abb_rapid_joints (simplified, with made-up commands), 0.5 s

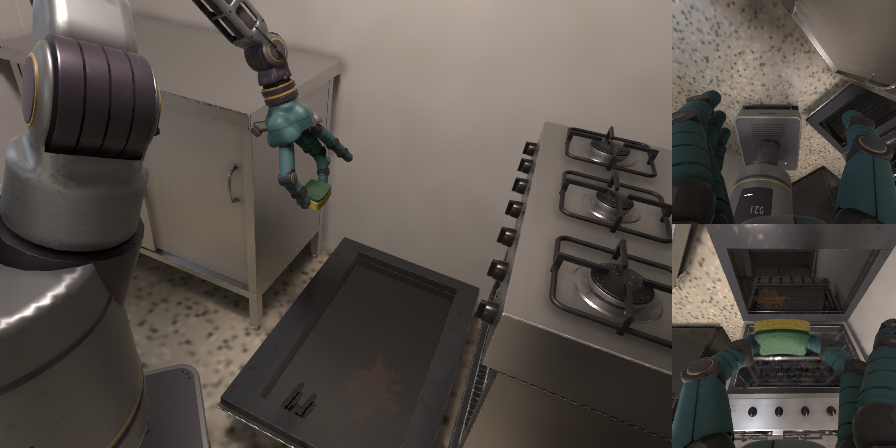R joints -15 59 -71 116 32 28 -16, 395 -616 761, -27 -29 -92, 71 -70 1, 74, tips 0 -55 232, 37 158 212, 0 47 235, -37 160 211. L joints -38 52 -15 94 -8 45 124, 640 -127 852, 0 0 -100, 0 -100 0, 202, tips 0 120 232, 37 -117 234, 0 -117 234, -37 -117 234. Torso joints 18. Camera -567 -277 1386, 74 -32 -58, -34 -94 8
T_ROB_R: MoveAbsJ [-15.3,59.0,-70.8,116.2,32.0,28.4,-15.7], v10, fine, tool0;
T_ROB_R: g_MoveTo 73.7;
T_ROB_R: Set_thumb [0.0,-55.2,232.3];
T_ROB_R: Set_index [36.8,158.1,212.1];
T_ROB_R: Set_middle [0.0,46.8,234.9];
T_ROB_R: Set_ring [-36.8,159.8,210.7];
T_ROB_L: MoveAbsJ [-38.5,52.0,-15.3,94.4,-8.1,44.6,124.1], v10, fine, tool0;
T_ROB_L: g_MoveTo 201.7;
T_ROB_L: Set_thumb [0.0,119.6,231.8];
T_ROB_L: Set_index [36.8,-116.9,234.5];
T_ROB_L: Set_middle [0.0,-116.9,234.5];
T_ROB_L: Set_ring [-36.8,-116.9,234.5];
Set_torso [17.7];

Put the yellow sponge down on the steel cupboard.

T_ROB_R: MoveAbsJ [-26.4,58.3,-82.5,108.4,25.5,46.6,-9.5], v300, fine, tool0;
T_ROB_R: g_MoveTo 58.7;
T_ROB_R: Set_thumb [0.0,-52.1,231.2];
T_ROB_R: Set_index [36.9,162.4,208.1];
T_ROB_R: Set_middle [0.0,41.3,234.2];
T_ROB_R: Set_ring [-36.9,162.4,208.3];
T_ROB_L: MoveAbsJ [-38.5,51.9,-15.4,94.6,-8.1,44.3,124.2], v10, fine, tool0;
